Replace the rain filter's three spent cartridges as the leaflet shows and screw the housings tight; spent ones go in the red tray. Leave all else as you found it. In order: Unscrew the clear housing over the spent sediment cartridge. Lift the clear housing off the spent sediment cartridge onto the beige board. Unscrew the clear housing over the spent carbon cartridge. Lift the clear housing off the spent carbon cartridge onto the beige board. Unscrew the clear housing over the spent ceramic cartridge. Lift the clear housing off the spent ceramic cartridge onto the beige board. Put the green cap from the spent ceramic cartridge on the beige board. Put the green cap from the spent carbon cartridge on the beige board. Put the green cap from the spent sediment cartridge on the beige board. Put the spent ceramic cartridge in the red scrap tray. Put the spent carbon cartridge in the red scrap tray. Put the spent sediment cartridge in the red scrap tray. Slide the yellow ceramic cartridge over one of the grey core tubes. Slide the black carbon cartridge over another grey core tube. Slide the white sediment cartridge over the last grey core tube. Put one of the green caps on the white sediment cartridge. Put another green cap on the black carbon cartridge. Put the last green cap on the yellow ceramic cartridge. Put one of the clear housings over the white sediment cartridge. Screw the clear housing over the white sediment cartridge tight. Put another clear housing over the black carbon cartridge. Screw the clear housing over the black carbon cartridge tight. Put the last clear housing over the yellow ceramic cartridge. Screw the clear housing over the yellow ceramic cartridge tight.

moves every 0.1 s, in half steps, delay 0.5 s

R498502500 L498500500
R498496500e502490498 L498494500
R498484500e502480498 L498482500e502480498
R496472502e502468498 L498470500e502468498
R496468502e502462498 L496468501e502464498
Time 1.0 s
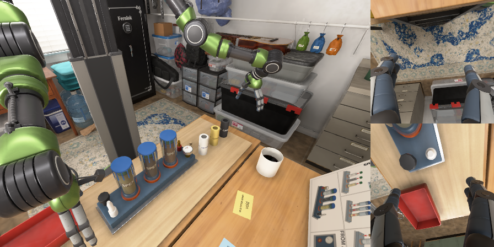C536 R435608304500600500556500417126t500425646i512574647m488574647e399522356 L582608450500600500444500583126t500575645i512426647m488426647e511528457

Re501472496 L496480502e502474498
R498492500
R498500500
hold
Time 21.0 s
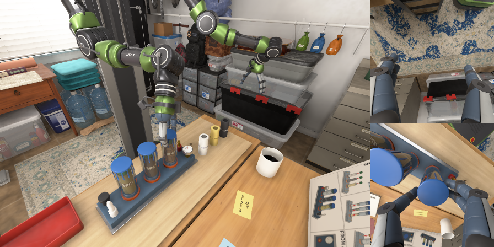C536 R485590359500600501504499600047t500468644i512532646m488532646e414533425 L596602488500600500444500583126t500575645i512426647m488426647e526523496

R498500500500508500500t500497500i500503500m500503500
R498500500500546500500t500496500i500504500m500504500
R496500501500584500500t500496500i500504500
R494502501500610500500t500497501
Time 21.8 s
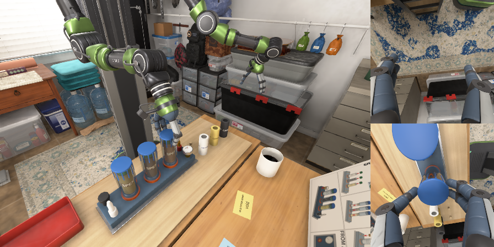C536 R486590360500600500444500583055t500464645i512536646m488536646e407536427 L596602488500600500444500583126t500575645i512426647m488426647e526522496

R498500500500620500500
R496500501500620500500
R496500501500612502500t500504500i500496500m500496500
R494498501500578502500t500505500i500495500m500495500
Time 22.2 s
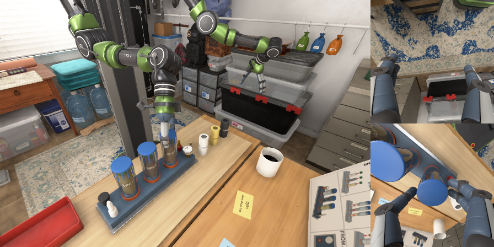C536 R485590360500600501511499599061t500461645i512538646m488538646e414532425 L596602488500600500444500583126t500575645i512426647m488426647e526522496

R496498501500540502500t500505500i500495500m500495500
R496500501502516500500t500505500i500495500m500495500
R496500501500500500500i500498500m500497500
R498502500500460498500t500517496i500488498m500487498
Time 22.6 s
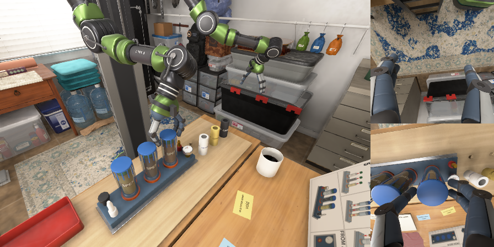C536 R485590360501600500577499564061t500461645i512538646m488538646e426524418 L596602488500600500444500583126t500575645i512426647m488426647e526523496

R498502500500416498500t500530490i500477494m500476494
R498502500500388500500t500533487i500474492m500474492
R498500500500378500500t500531489i500475493m500475493
R500500500498376500500t500526491i500478494m500477494
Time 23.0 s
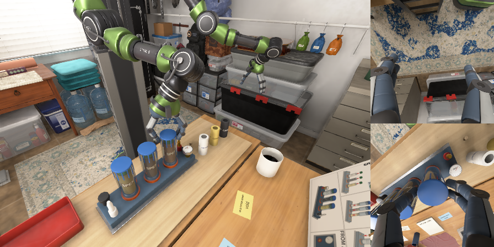C536 R485590360500600500594500533052t500465646i512534647m488534647e431518413 L596602488500600500444500583126t500575645i512426647m488426647e526523496

R500500500498374500500t500524493i500480495m500479495
R500500502498376498500t500522494i500481496m500481496
R500500502498376498500t500521494i500482496
R498502502500376498500i500483496m500482496
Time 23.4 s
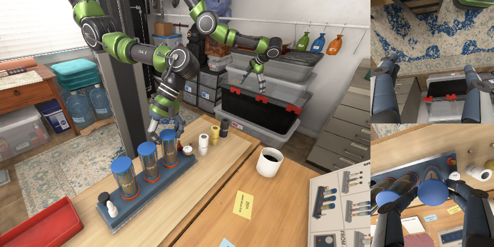C536 R485590360501600501574499568047t500468645i512532646m488533647e425524418 L596602488500600500444500583126t500575645i512426647m488426647e526523496

R500500502498382498500t500516496i500487497m500487497
R500500500498420496500t500506499i500496499m500496499
Rt500499500i500501500m500501500
R498502500t500498500i500502500m500502500
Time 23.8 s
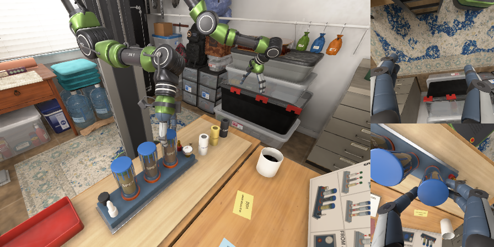C536 R485590359499600501505499600047t500468645i512532646m488532647e414532425 L596602488500600500444500583126t500575645i512426647m488426647e526523496

Rt500497500i500503500m500503500
Rt500496500i500504500m500504500
Rt500495500i500504500m500504500
hold
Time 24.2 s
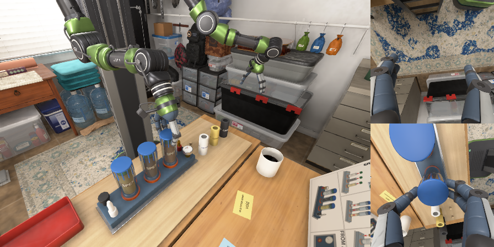C536 R485590360500600500438500578049t500467645i512533646m488533647e406536427 L596602488500600500444500583126t500575645i512426647m488426647e526522496

Ri500501500m500501500
hold
R496500502500524500500
R496500501502564500500
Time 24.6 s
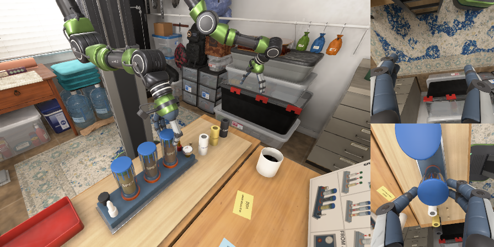C536 R486590360500600500436501577056t500463645i512537646m488537647e406536427 L596602488500600500444500583126t500575645i512426647m488426647e526522496

R498500500502598500500
R498500498500616500500
R498502500498620502500
R496500499498622500500
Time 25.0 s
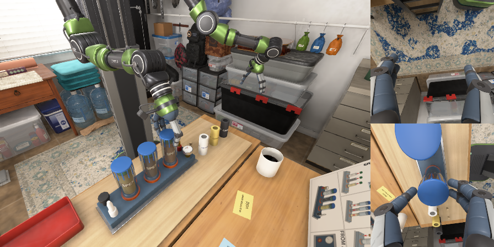C536 R485590360500600500437500578061t500460645i512538646m488538646e406536427 L596602488500600500444500583126t500575645i512426647m488426647e526522496

R496500501498622500500
R496500501500620500500
R496500501500620500500
R496500501500620500500
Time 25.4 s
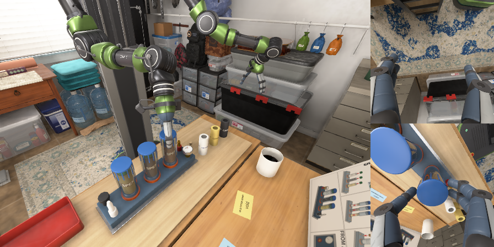C536 R485590360500600501492499600061t500460645i512538646m488538646e410534426 L596602488500600500444500583126t500575645i512426647m488426647e526522496

R496498501500598502500t500505500i500495500m500495500
R496498501500560502500
R496498501500526502500i500495500m500495500
R496500501502510500500t500505500i500495500m500495500
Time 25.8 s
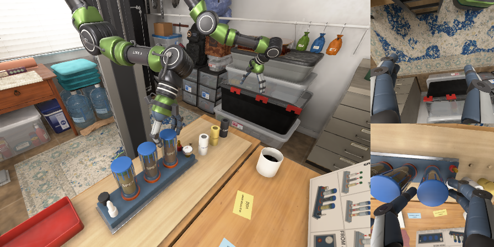C536 R485590360501600500563499578061t500460645i512538646m488538646e421527421 L596602488500600500444500583126t500575645i512426647m488426647e526523496

R496500501502480500500t500506499i500495499m500495499
R496502499500436498500t500520495i500484497m500484497
R498502498500400498500t500532488i500474493m500474493
R498500500500382500500t500533487i500473492m500473492
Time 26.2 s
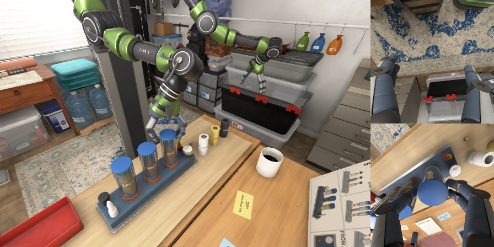C536 R485590360500600499594500534054t500464645i512535646m488535647e430518414 L596602488500600500444500583126t500575645i512426647m488426647e526523496

R498500500498378500500t500532488i500473492m500473492
R498500500498376500500t500528490i500475493m500475493
R498500500498376498500t500526492i500477494m500476494
R498500502498376498500t500525493i500478495m500478495
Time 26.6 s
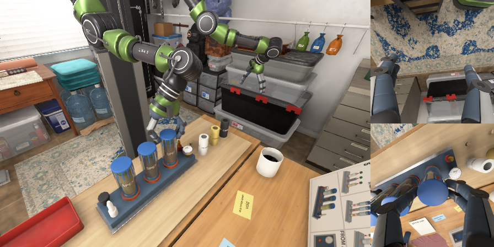C536 R485590360500600500585499553048t500468644i512533646m488533646e429520415 L596602488500600500444500583126t500575645i512426647m488426647e526523496

R498500502498376498500t500524493i500479495
R498500502498376498500t500524493i500480495m500480495
R498500500498402498500t500512497i500490498m500490498
R498500500500444498500t500501500i500501500m500501500
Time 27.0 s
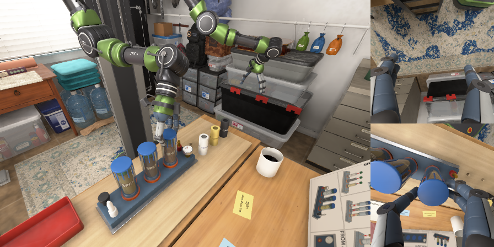C536 R485590359500600501514499599047t500468644i512532646m488533646e415532424 L596602488500600500444500583126t500575645i512426647m488426647e526523496

R498500500500480498500t500499500i500502500m500502500
R498500500502498498500t500498500i500503500m500503500
R498500500502526498500t500497500i500503500m500503500
R496500501502566500500t500497500i500503500m500504500
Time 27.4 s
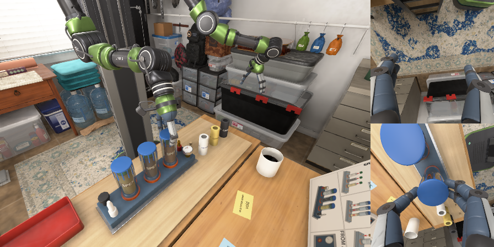C536 R485590360499600500449499586047t500468644i512532646m488532646e408535427 L596602488500600500444500583126t500575645i512426647m488426647e526523496

R496502501500598500500t500497500m500503500
R496502501498614500500i500502500
R498500500498620500500t500498500
R498500500498620500500t500498501
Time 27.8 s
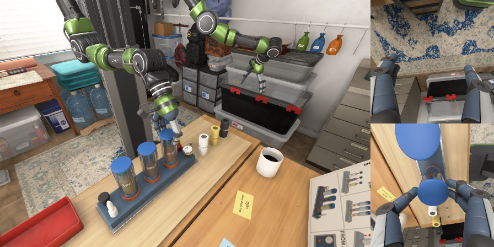C536 R485590359500600500438500578053t500465645i512535646m488535646e406536427 L596602488500600500444500583126t500575645i512426647m488426647e526522496

R498500498500620500500
R496500501500620500500
R496500501500620500500
R496500502500620502500
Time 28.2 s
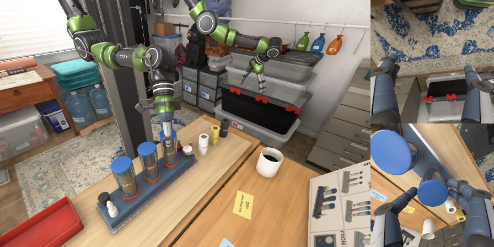C536 R485590360500600501502499600059t500462645i512538646m488538646e413533425 L596602488500600500444500583126t500575645i512426647m488426647e526522496

R496498501500598502500t500505500i500495500m500495500
R496498501500558502500
R496500501500526500500t500505500m500495500
Rt500505500i500495500m500495500
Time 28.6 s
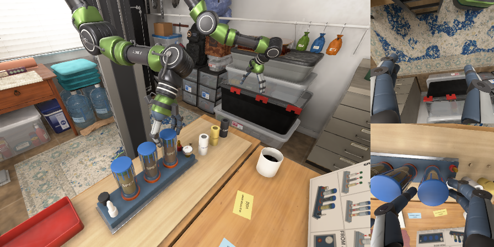C536 R485590360501600500563499577061t500460645i512538646m488538646e421527421 L596602488500600500444500583126t500575645i512426647m488426647e526523496

R496502501500480500500t500508498i500494499m500494499
R498502498500438500500t500521494i500484497m500483497
R498502498500400500500t500533487i500474492m500473492
R498500500500382500500t500531488m500474493
